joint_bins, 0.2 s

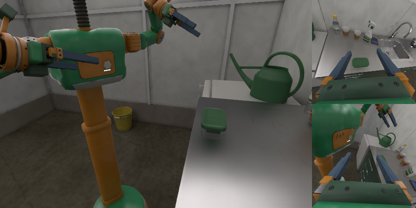R joints 61 58 -38 102 -32 89 -75, 272 -78 1223, -35 88 -31, 87 43 25, 80. L joints 92 117 -25 141 100 -87 -110, 286 342 1291, 84 26 -47, 46 -81 36, 80. Torso joints 889. Camera 757 -179 1307, -74 52 -43, 58 81 -3

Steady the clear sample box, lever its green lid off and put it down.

128 128 128 128 128 128 128 255 128 127 128 128 128 127 128 255 114
